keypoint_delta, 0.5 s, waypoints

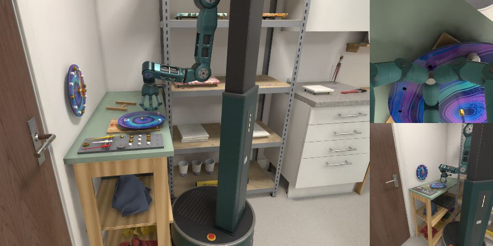R -185 420 1223, 0 100 -1, 16 -1 -99, 8, tips 0 -13 135, 10 6 136, -11 6 135. Base. Camera 1330, 0 38 93, 100 0 0

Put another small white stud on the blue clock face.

R500506500501499494498500510t500506496i491494493m509494493 B500500500
